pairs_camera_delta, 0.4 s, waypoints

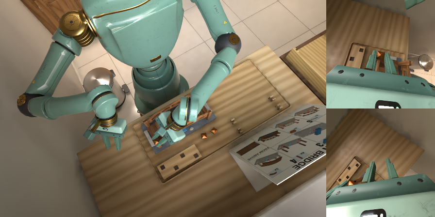R -182 137 738, 0 79 61, -98 -12 17, 30. L -23 124 781, -50 59 63, -50 -80 34, 22. Base. Camera 923, -11 -32 -94

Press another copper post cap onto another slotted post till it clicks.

R: position x=+1 y=+0 z=+0 rotation rx=+0.3 ry=-0.4 rz=-0.1 | L: position x=+2 y=+4 z=+12 rotation rx=+0.5 ry=+0.2 rz=+0.2 grip=-22 | base forward=+0 left=+0 turn_left=-0.1
